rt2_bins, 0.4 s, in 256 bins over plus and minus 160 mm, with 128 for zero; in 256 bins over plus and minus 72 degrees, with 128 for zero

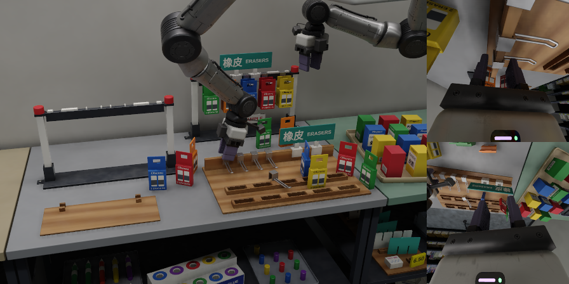R 322 -90 1158, 0 1 -100, 7 -100 -1, 36. L 322 214 910, 6 25 -97, -97 24 0, 36. Base. Camera -835 868 1583, 80 -42 -43, -46 -89 0

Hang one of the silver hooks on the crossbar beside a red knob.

0 128 128 128 128 128 128 157 128 128 120 128 128 128 216 128 128 128
